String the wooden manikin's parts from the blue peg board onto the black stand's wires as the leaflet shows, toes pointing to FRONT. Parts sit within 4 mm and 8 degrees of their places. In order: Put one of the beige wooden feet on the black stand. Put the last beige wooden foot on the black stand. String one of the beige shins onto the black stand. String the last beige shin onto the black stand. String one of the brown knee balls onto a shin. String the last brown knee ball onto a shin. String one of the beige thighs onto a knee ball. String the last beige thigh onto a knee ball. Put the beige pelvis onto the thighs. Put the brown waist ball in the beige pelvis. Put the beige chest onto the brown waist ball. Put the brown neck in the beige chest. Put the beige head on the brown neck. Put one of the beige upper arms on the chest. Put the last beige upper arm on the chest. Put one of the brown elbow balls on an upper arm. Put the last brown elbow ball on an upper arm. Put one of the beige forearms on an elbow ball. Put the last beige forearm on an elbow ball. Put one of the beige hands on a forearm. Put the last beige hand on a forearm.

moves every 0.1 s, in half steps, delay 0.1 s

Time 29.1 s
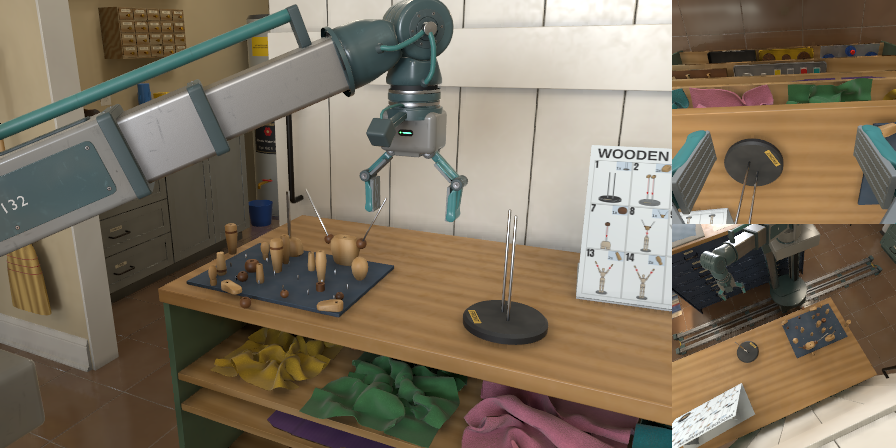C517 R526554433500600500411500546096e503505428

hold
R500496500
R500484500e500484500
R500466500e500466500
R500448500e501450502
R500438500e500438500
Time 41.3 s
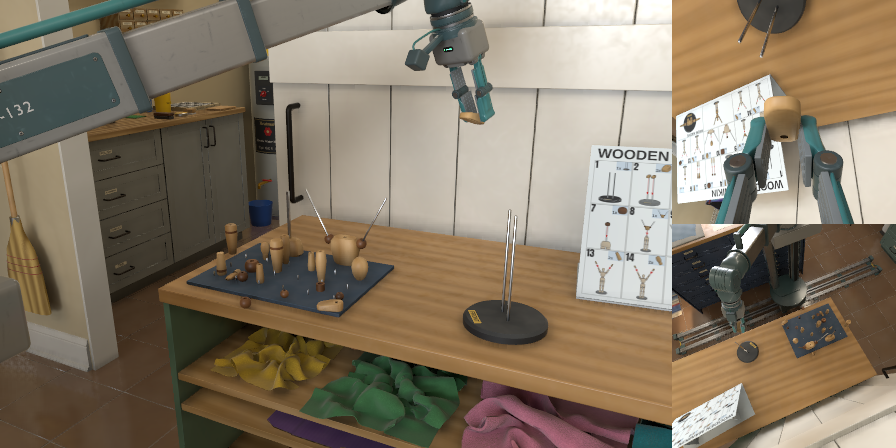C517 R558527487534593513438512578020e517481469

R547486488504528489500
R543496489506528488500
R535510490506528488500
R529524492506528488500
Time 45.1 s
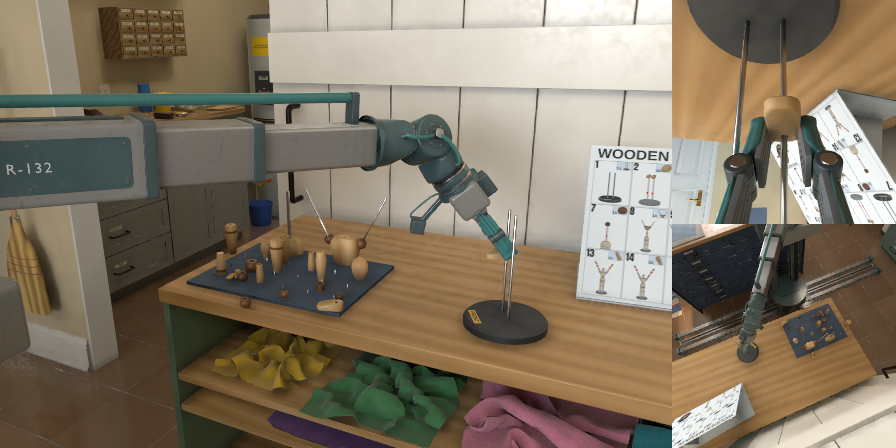C517 R571585483562579498500502600020e514537472

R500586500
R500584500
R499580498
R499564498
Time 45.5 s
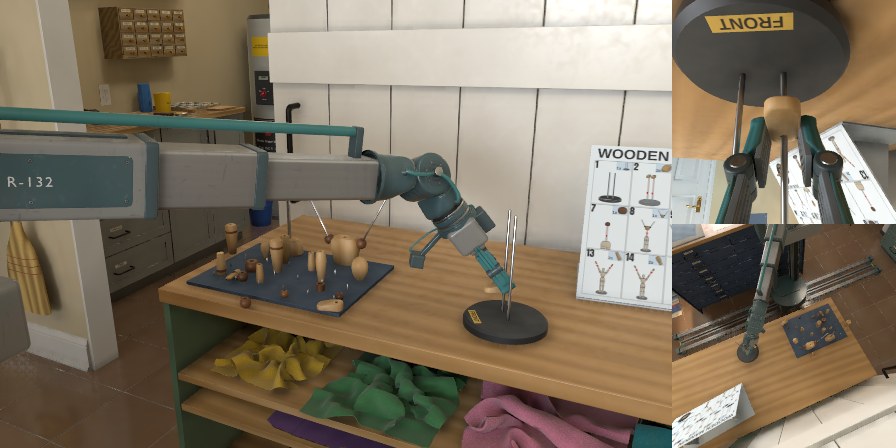C517 R571598483562578498500502600020e514550472

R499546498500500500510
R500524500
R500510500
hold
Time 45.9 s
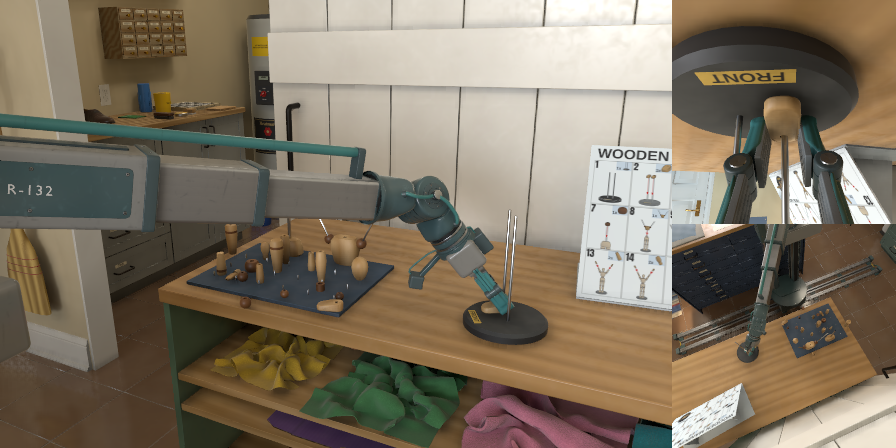C517 R571607483562578499500502600020e514558472

hold
hold
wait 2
R488486502
R476474501498498501500
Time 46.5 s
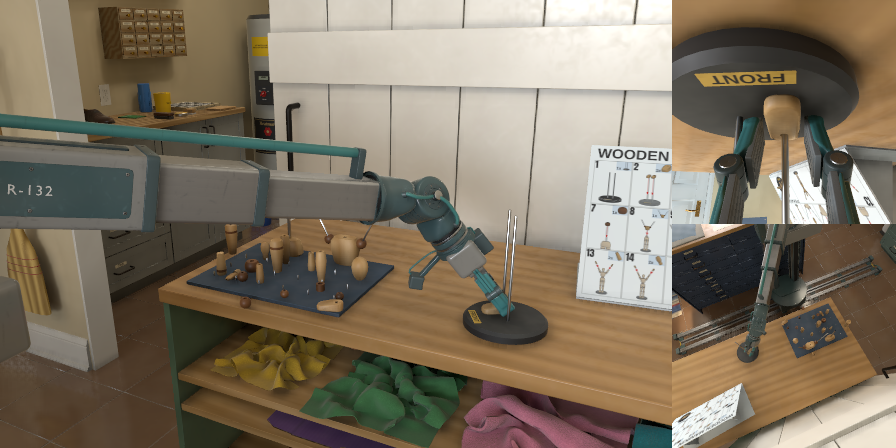C517 R571607483562579499500502600030e514558472

R457464504498492504500
R443466505497482505500
R432474508496472508500
R423484510494464512500
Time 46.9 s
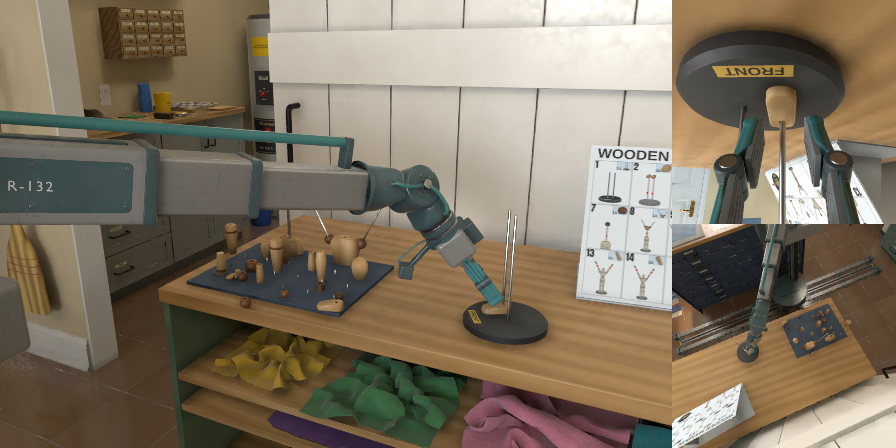C517 R565602483561580500496503600030e509553471

R419490511496458514500
R416492513496456514500
R416490513496454511500
R416490513496454511500
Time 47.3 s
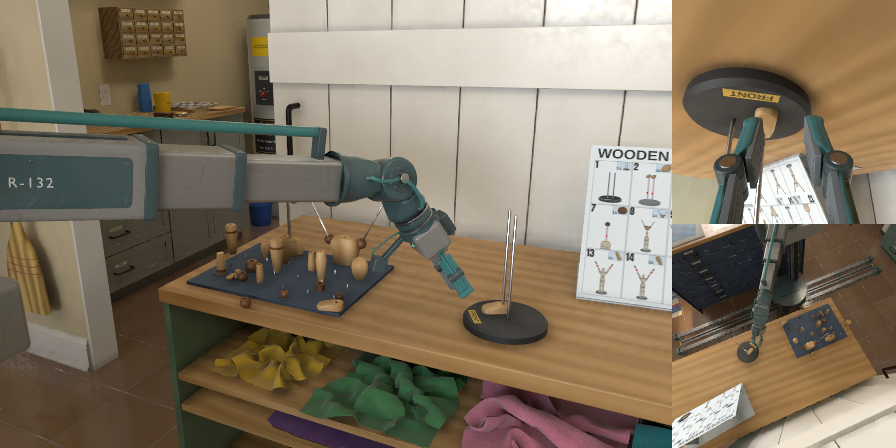C517 R551600485553584511473505596030e499549467

R416490513497454510500
R415492512499454508527
R415492512501452507500
R415490512502452506500
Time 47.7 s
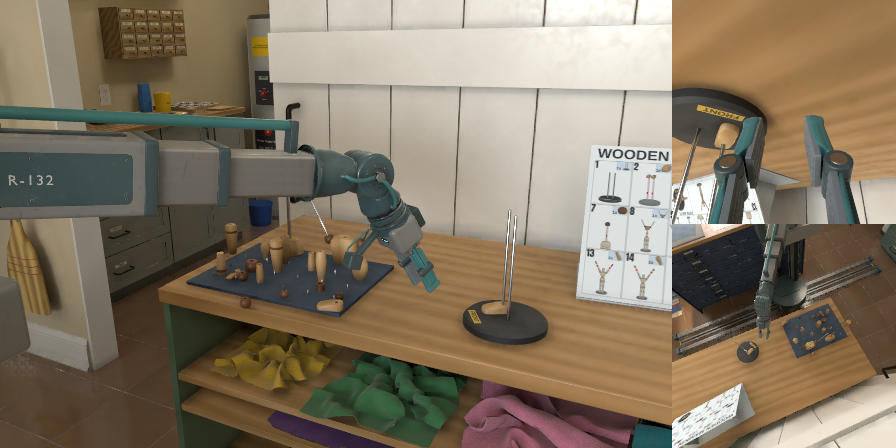C517 R536598487544587523447504585030e490546462

R416490513501452504500
R416490513502452503500
R416490513504452502500
R415490512506454501500
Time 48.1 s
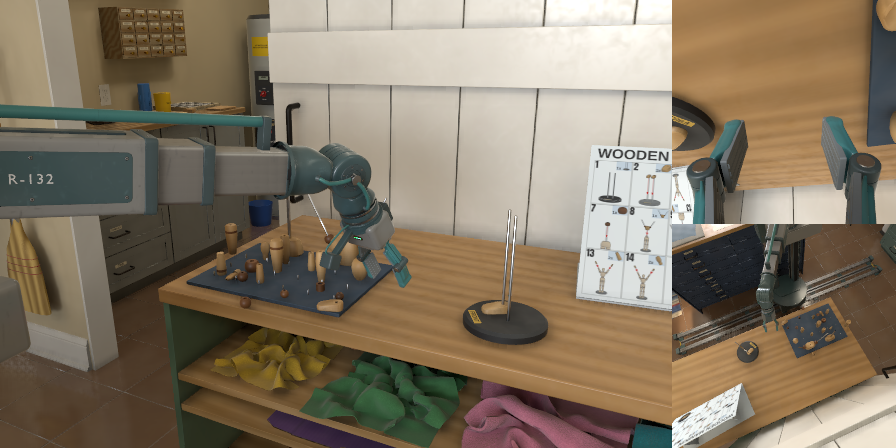C517 R521597489533588534425502566057e481544458

R415490512506454501500
R416490513507454499500
R425494511507456499500
R436500510509460498500
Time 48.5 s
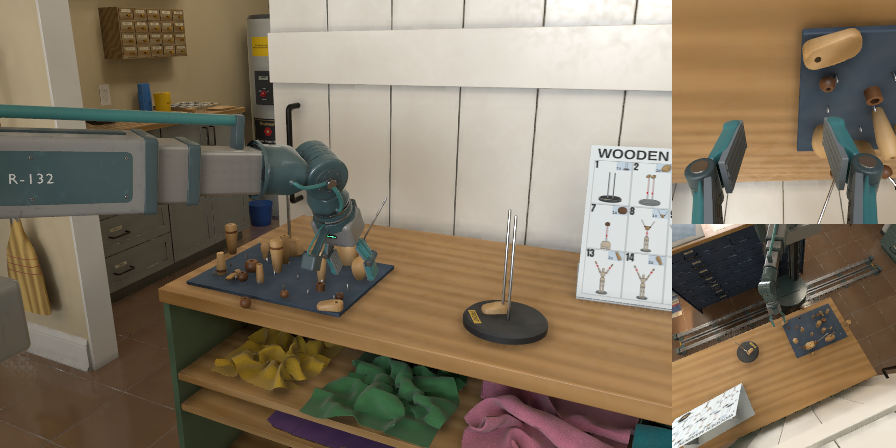C517 R506595492522587545410501543057e473543454

R458514505507468499500
R477526503507476499500
R493532501503486500500
R500530500
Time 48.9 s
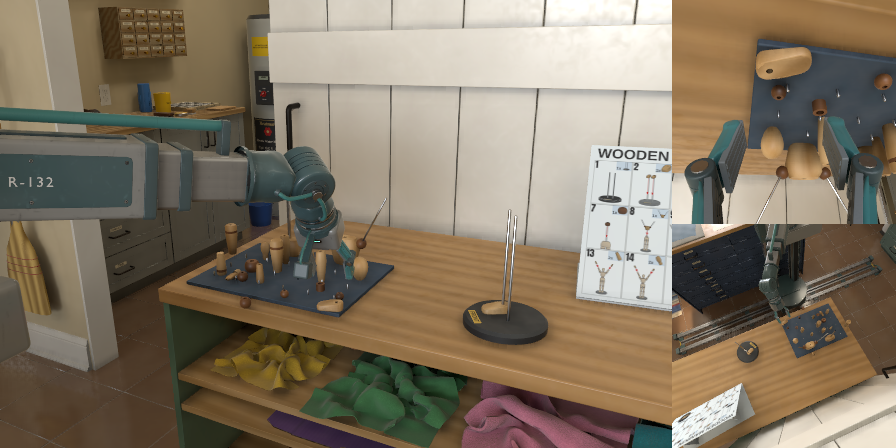C517 R498597493512584552403500523057e469545451

R500520500500498500500
R500510500
hold
hold
